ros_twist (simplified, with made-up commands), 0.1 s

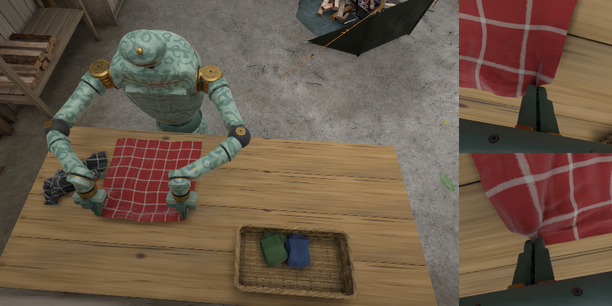R 724 -181 837, 35 0 -94, -1 100 0, 2. L 712 172 837, 36 0 -93, 0 100 0, 2. Base. Camera 988 364 1900, -48 -2 -88, -6 100 1

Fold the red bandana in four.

right_twist: {linear: {x: -0.002, y: 0.000, z: 0.009}, angular: {x: -0.01, y: 0.04, z: 0.00}}
right_gripper: {position: 0.001}
left_twist: {linear: {x: -0.001, y: 0.000, z: 0.012}, angular: {x: 0.00, y: 0.00, z: 0.00}}
left_gripper: {position: 0.000}
cmd_vel: {linear: {x: 0.000, y: 0.000}, angular: {z: 0.00}}
